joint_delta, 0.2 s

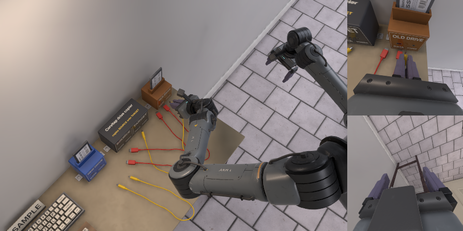R joints 17 -5 -7 88 11 -101 77, 536 -163 963, 6 9 -99, -98 -18 -7, 94. L joints 38 40 -76 82 3 -57 -89, 609 284 902, 69 27 -67, 36 -93 0, 9. Torso joints 577. Base. Camera -33 632 2144, 42 -23 -88, -45 -89 2

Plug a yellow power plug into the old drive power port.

R500499500500500500500500 L512449516450490473509491 B500500500
